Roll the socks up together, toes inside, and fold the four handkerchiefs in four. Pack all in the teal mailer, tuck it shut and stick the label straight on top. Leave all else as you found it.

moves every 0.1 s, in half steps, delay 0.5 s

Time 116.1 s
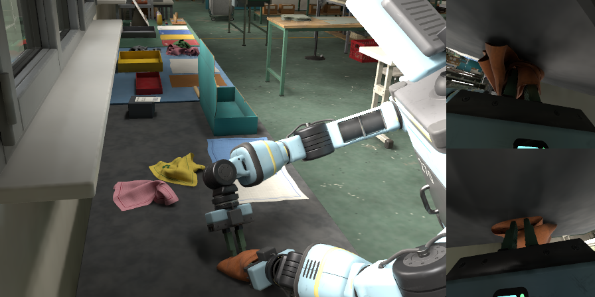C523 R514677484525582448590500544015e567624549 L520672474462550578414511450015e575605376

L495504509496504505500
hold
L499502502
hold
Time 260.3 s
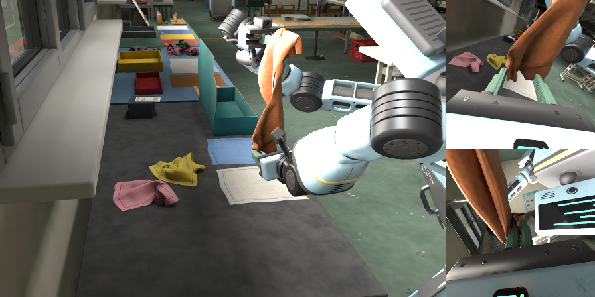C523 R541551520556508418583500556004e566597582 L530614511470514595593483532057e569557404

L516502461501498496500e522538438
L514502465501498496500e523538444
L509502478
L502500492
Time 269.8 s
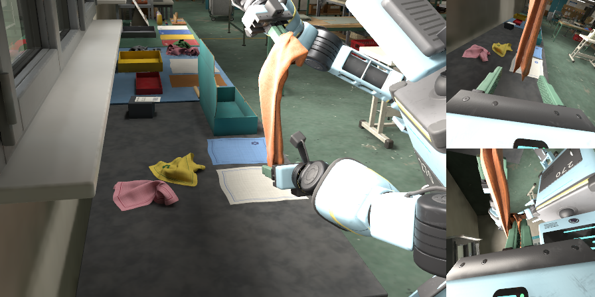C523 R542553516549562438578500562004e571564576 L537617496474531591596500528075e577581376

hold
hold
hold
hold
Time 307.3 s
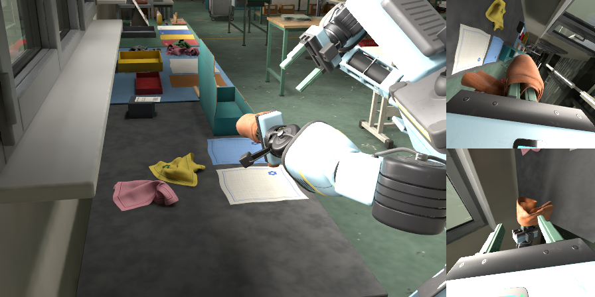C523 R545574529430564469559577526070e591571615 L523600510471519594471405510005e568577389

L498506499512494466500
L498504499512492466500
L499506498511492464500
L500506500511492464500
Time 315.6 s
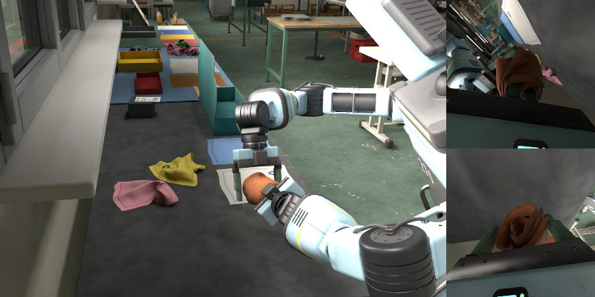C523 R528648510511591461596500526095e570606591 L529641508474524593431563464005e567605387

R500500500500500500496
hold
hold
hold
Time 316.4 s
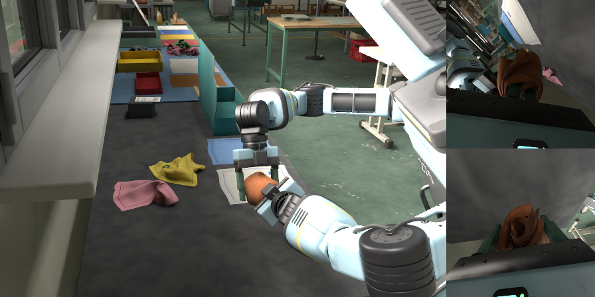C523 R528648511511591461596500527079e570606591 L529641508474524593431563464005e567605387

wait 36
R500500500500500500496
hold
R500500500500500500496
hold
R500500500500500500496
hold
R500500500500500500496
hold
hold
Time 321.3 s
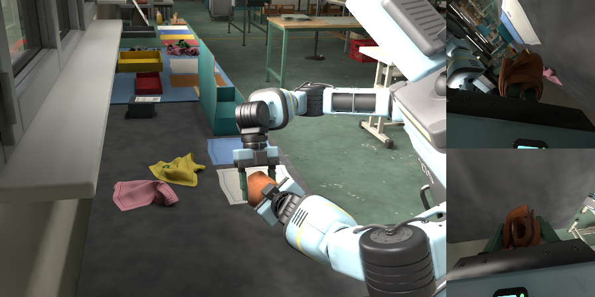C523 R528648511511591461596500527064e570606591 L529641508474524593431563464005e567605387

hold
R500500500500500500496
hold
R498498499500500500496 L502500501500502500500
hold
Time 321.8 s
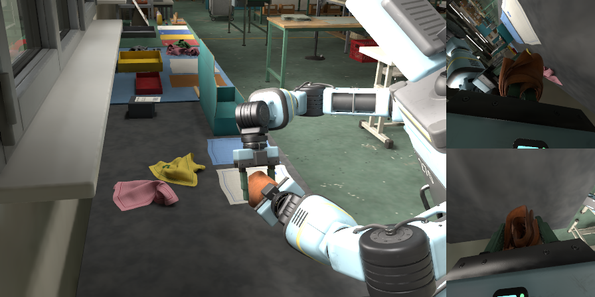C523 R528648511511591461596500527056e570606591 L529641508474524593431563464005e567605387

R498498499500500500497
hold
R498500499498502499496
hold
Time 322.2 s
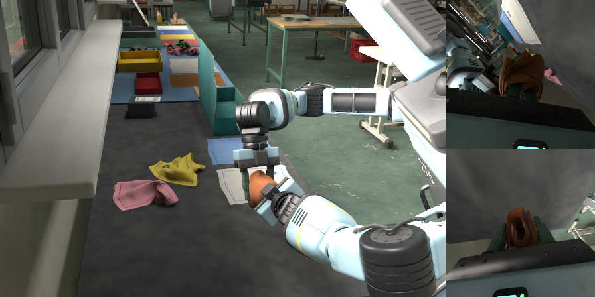C523 R528648511511592461596500527053e570606591 L529641508474524593431563464005e567605387

R496498499500500500496
hold
R496498499499500502496
L507502504
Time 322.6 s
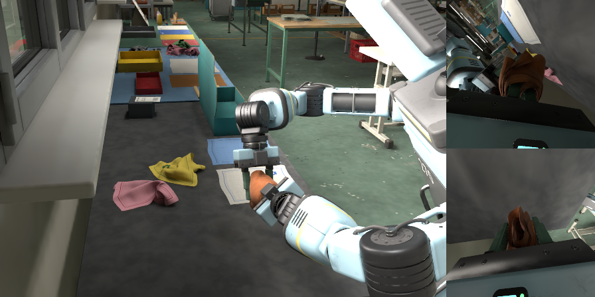C523 R528648511511592461596500527047e570606591 L529641508474524593430562464005e567605387

R498498499500502500496
hold
R497498497500502500496
hold
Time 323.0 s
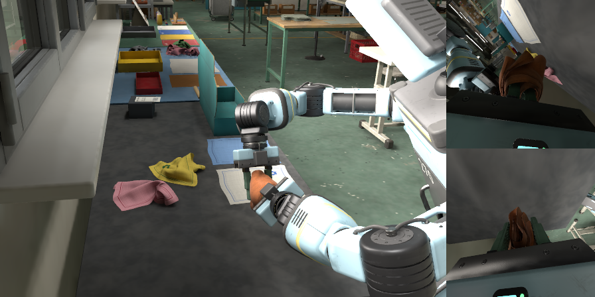C523 R528648511511591461596499527040e570606591 L528641508473524593430562464005e567605387

R494498498498500501496
hold
R497498497500502500496
hold
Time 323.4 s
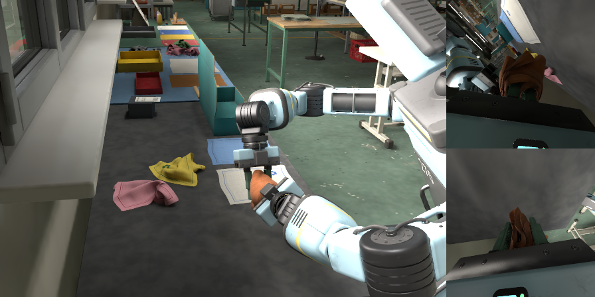C523 R528648511511592461596499527037e570606591 L528641508473524593430562464005e567605387

R497498497499500502496
hold
hold
R497496495498502499496
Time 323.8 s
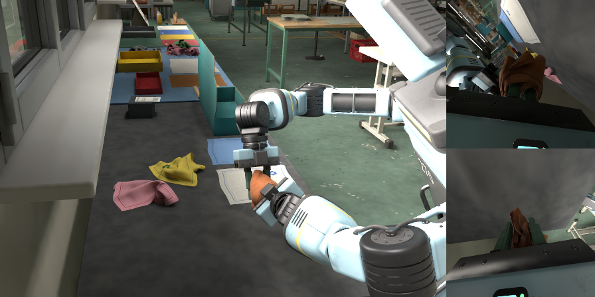C523 R528648511511591461596500527034e570606591 L528641508473524593431562464005e567605387

hold
hold
hold
R495498496499500502496
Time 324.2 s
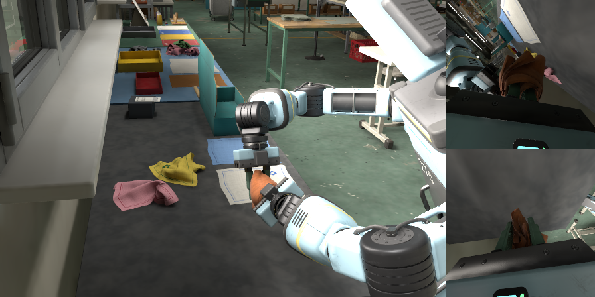C523 R528648511511592461596500527030e570606591 L528641508473524593431562464005e567605387

hold
hold
hold
R497496495498502499496 L507500504
L503500503
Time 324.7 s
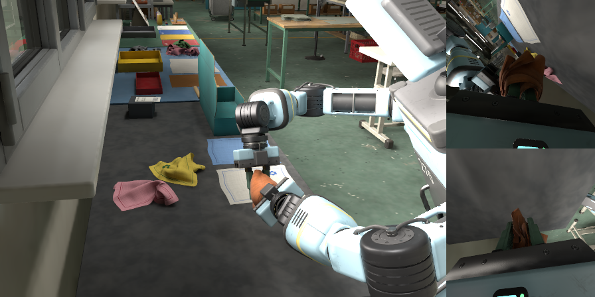C523 R528648511511592461596500527028e570606591 L528641508473524593431562464005e567605387

L503502503
L502502501
R497498495499500502496 L500502500
L500500500
R499498498 L500500500
R501498498500500500496
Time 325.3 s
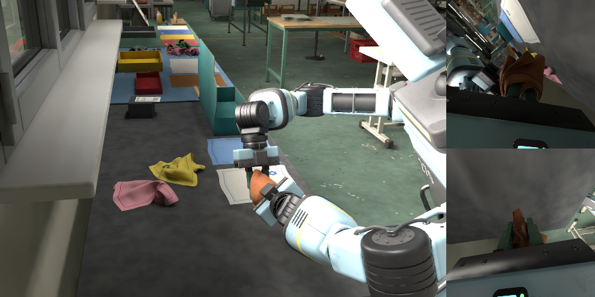C523 R528648511511591461596499527026e570606591 L528640507473524593430562464005e567606386

hold
hold
hold
R499498498498500499496
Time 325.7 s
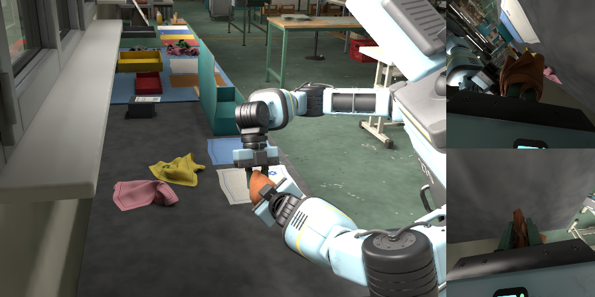C523 R528648511511591461596500527025e570606591 L528640507474524593430562464005e568607386

hold
L501502502500500500504
hold
R501498498500502500496
L502500499
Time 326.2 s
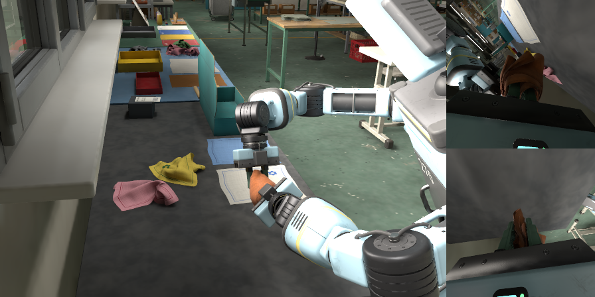C523 R528648511511592461596500527022e570606591 L528640507474524594430562465005e568607386

R499498496 L503500497
L502498494
R499500498500500500496 L502498492
R500500500 L502498492
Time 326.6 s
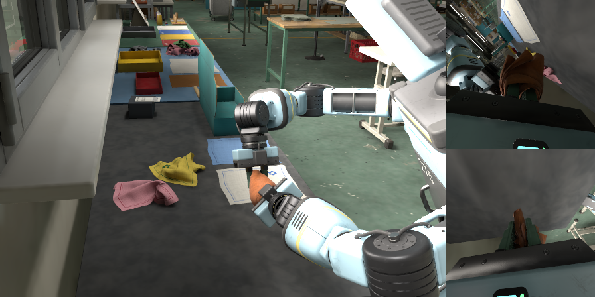C523 R528648511511591461596500527021e570606591 L528640507474524593430562464007e568607386

R499500502500500500496 L502498492
R499500502 L502498492
R499500502500500500496 L502498492
L503498490
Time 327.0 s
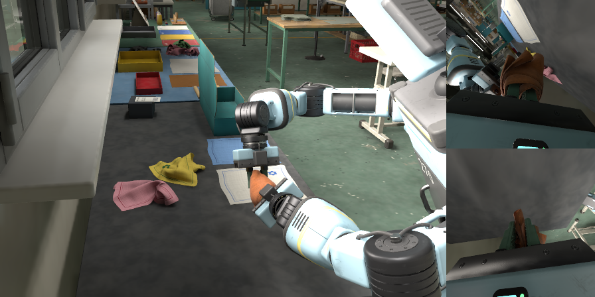C523 R528648510511591461596500526018e570606591 L528640506474524593430562464007e569607385

R499502502 L503496490
R499502502500500500496 L500496492
L499498496
hold
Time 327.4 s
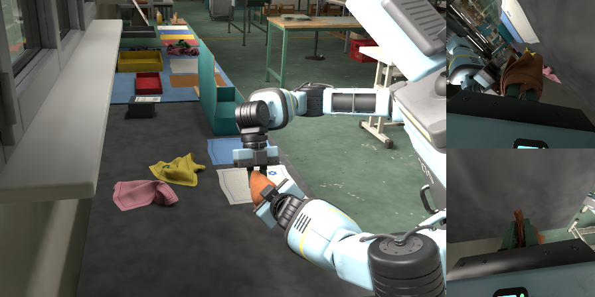C523 R528648510511591461596500526016e570606591 L528640504474524594430562465007e569607384

hold
R499502502502500501497
hold
R499502502500500500497
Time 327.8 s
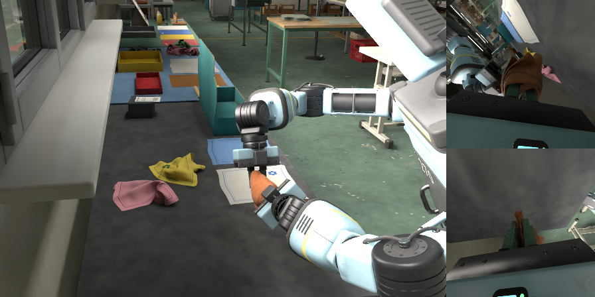C523 R528648510511591460596500527013e570606591 L529639503474524594430562465007e570607382

hold
R501502502502500501497
hold
hold
hold
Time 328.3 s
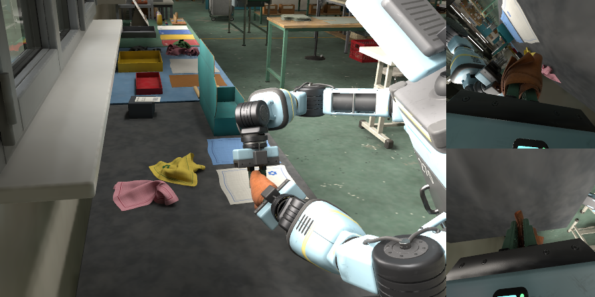C523 R528648510511591461596500527012e570606591 L529639503474524594430562465007e570607382

hold
R499502502501500498494
R499502502501500498494
R499502502500500500495
R499502502502500501495
R499502504502500501495
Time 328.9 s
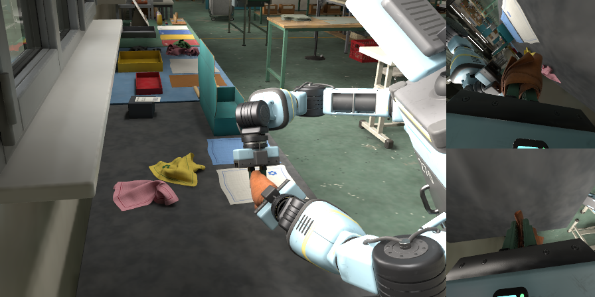C523 R528648510510591461596501527012e570606591 L529639503474524594430562465007e570607382

hold
hold
hold
L499500502
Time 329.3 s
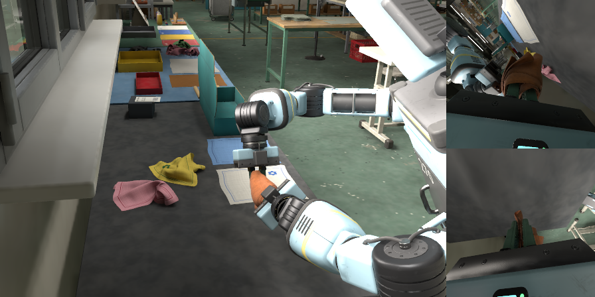C523 R528648510511591461596500527010e570606591 L529639503474524594430562465007e570607382

L499500504
L498500506
R500500500 L498502506500500500504
hold
L501500502500500500503
L502500501
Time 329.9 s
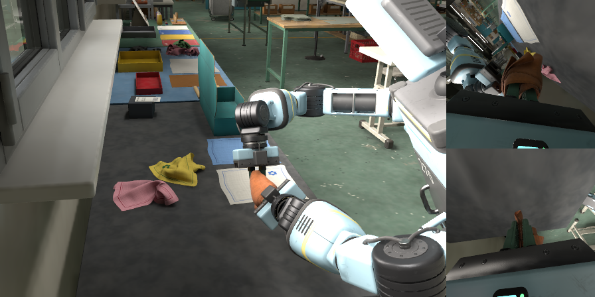C523 R528648510511591461596500527010e570606591 L529640503474524594430562465008e570607383

L500500500500500500504
L500500500
L500500500500500500505
hold
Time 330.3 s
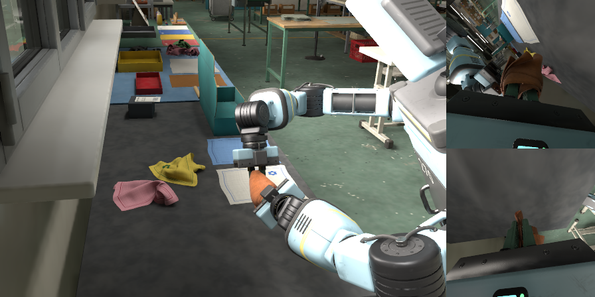C523 R528648511511591461596500527010e570606591 L528640504474524594430562465010e570607383

L500500500500500500506
hold
hold
hold
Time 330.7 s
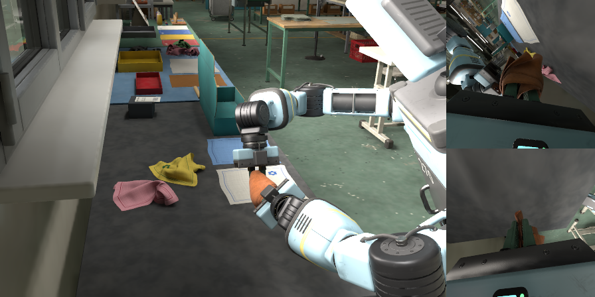C523 R528648511511591461596500527010e570606591 L529640504474524593430562464016e570607383

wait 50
L500498500497504512503
L500498500493506523492
L500500500492508529500
L502500501492508529507
L502500501494508529500
L500498500494508529504
L498500499492508529500
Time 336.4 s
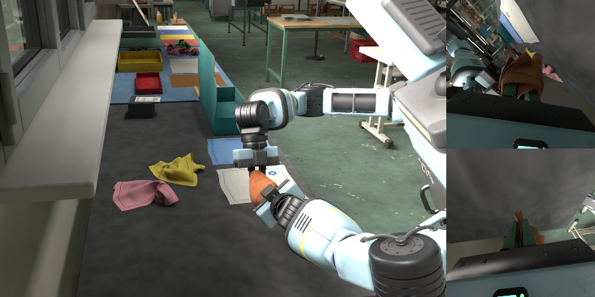C523 R528648511511591461596500527010e570606591 L528640504474525593425555465006e569606383

L498500499492506529497
L500500500492506529500
L502498501492508529503
L500500500492508529500
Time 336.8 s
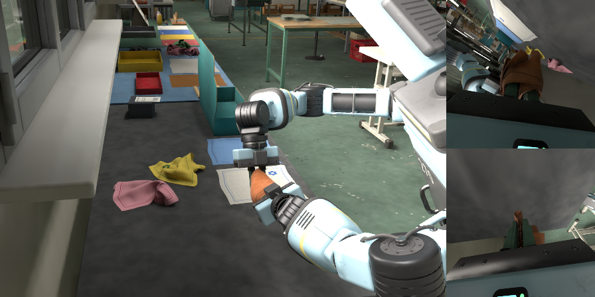C523 R528648511511591461596500527010e570606591 L529640504474524594412535467010e570607383

L500500500495508526500
L500500500497504516500
L498500499498500506500
L499498502499500502500
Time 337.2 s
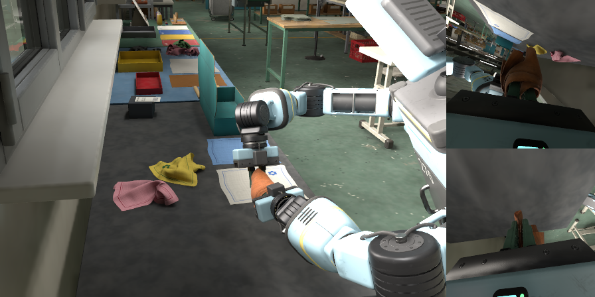C523 R528648511511591461596500527010e570606591 L529640504474525593405513470005e569605384

hold
hold
hold
hold
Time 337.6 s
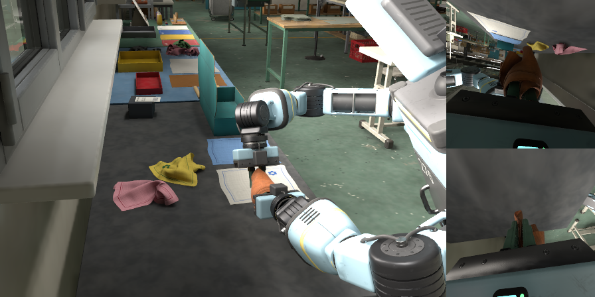C523 R528648510511591461596500527010e570606591 L529640504474524593404500473007e570607383

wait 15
L501500498499500502500
L501498496498502506500
L502498494498502506500
L500498492498502506500
L502498494498502506500
L502498494498502506503
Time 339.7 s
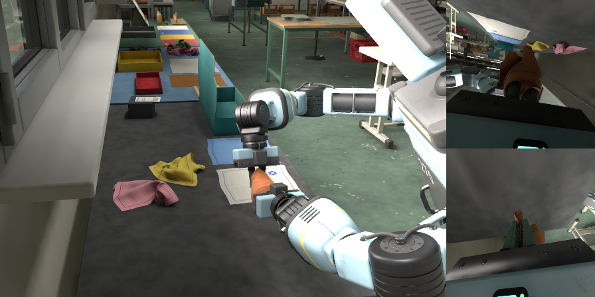C523 R528648511511591461596500527010e570606591 L529640504474525593404500473007e569606384

L502498494498500506500
L502498492498500506500
L502496492498502508500
L502500492498502506500
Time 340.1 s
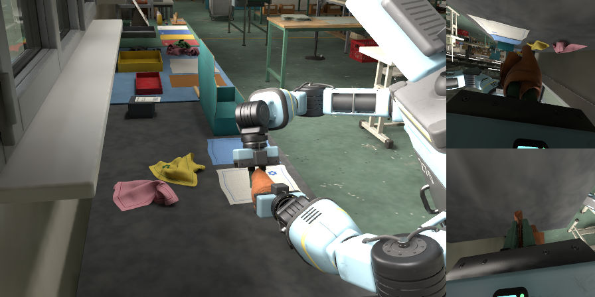C523 R528648510511591461596500527010e570606591 L529640503475525593403496475007e571607382

L502500494498502506500
L502498494498502506500
hold
hold
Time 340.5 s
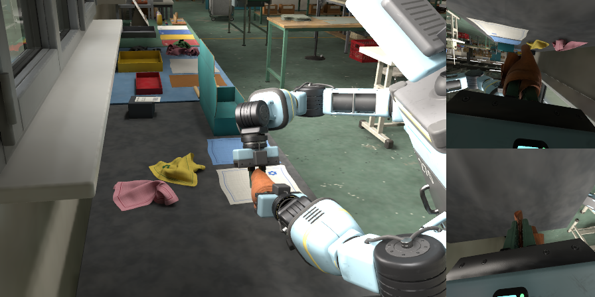C523 R528648510511591461596500527010e570606591 L529639502474525593403492475009e571606382

hold
L501498496501500504500
L502498494500502506500
L502498492498502508500
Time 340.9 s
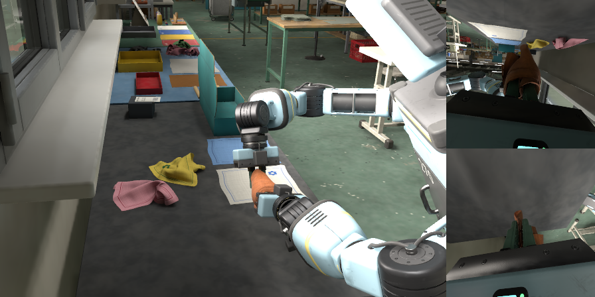C523 R528648510511591461596500527010e570606591 L530639501475525593403487477009e572608380

L501498490498502508500
L502496492498502508500e504494493
L502500492498502506500
L502496494498502508500
L502498492498502508500
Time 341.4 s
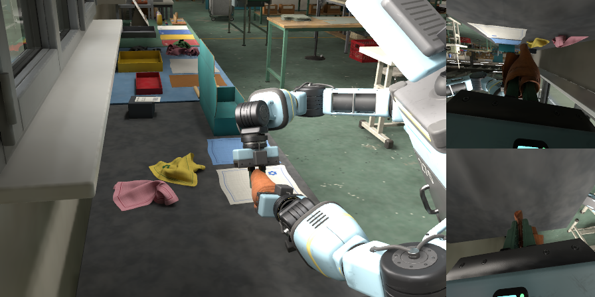C523 R528648510511591461596500527010e570606591 L530639500475524594404484478009e573610379

L502498492498502508500
L502500492498502506497
L502498494498500506500
L502498494498500506505
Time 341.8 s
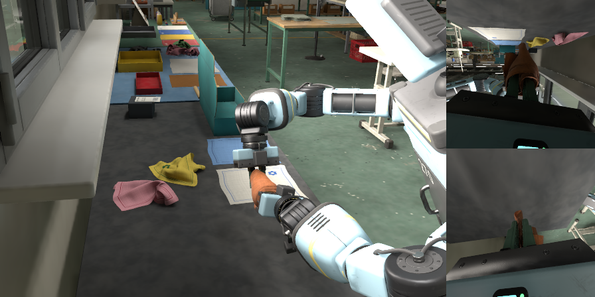C523 R528648511511591461596500527010e570606591 L530638499475525594404479480009e574609378

hold
L501500498499502502500
L500500500499502502497
L500500500500500500500
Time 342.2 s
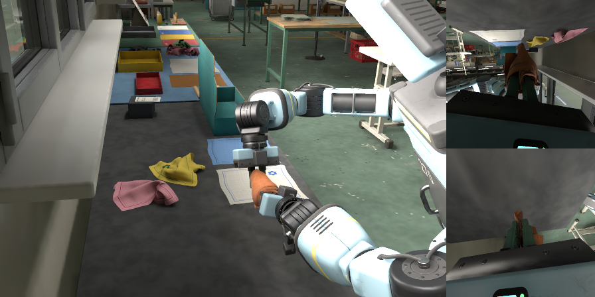C523 R528648511511591461596500527010e570606591 L531638497475525593405473482004e576610377

L500500500500500500505
L500500500500500500500
hold
hold
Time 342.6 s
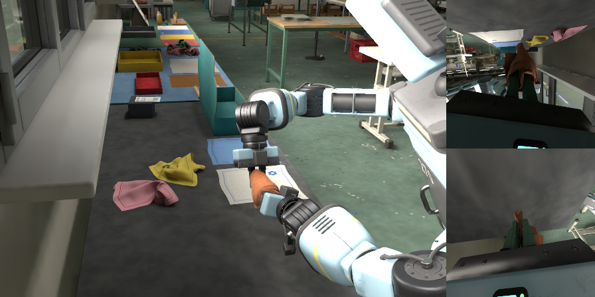C523 R528648511511591461596500527010e570606591 L531638496475525593406470482009e576610376

hold
hold
L501498496499500502500
L503498490499500504500
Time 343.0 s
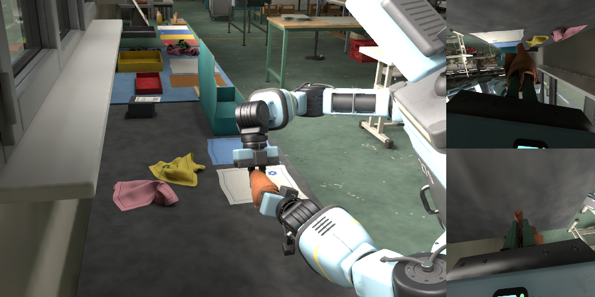C523 R528648511511591461596500527010e570606591 L531638496475525593406470482008e576611376

L503498488499500504500
L503498488499502504500
L503496490499502504500
L503496490501502504500
L503496490500502506500
L503498490
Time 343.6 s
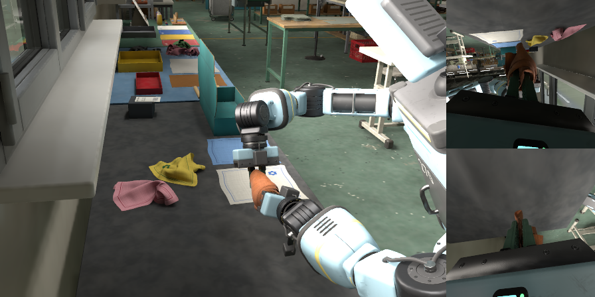C523 R528648511511591461596500527010e570606591 L531637495474525593407468483008e577610375

L503498490499500504500
L503498490498500506500
L503498490498502506500
L503496490
